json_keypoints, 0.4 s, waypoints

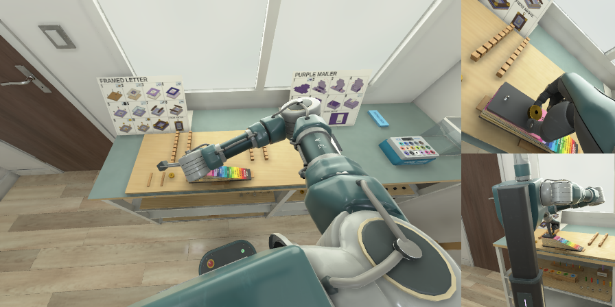R 458 -9 897, 0 0 -100, 96 -26 0, 11, tips 15 28 124, 16 63 125, 6 45 69, -10 42 62, -22 41 56. Base. Head -18 56. Camera 121 -25 1466, 53 -17 -83, -31 -95 0
{"arm": {"points": [458.0, -8.6, 1016.7, 443.1, -4.4, 896.7, 473.1, -12.6, 896.8], "thumb": [14.7, 28.2, 124.1], "index": [15.5, 63.4, 124.9], "middle": [6.2, 45.1, 69.0], "ring": [-10.0, 41.8, 61.6], "little": [-21.5, 40.7, 56.0]}, "base": [0.0, 0.0, 0.000], "head": [-0.319, 0.977]}

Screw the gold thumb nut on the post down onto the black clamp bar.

{"arm": {"points": [457.1, -7.4, 1016.9, 440.3, -3.1, 896.8, 475.1, -12.4, 897.0], "thumb": [6.5, 25.8, 124.2], "index": [23.3, 66.6, 125.0], "middle": [6.1, 45.1, 68.6], "little": [-21.8, 40.7, 55.7]}, "base": [-0.2, -0.3, 0.000]}
